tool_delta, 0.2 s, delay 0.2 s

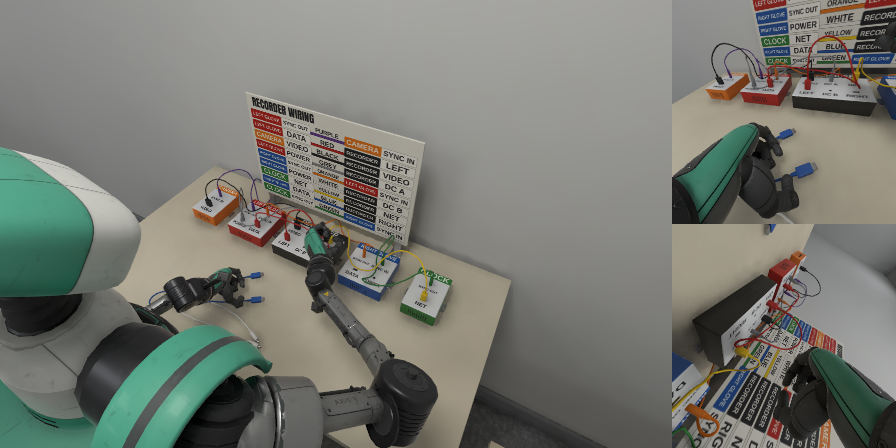R -11 760 727, 60 18 78, -79 0 61, 0, tips 18 36 106, 19 58 107, 6 44 74, -10 40 66, -21 39 60. L -262 884 621, 47 88 5, 11 0 -99, 16, tips 17 -25 106, 17 -69 107, 6 -43 74, -10 -40 66, -22 -39 60. Base. Camera 917, -1 70 71, 100 1 0

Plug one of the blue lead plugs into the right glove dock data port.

R500500500500500500500t500500500i500499501m500500500r500500499l500500500 L508502536500500500499t500500500m500500500r499500500l501501500
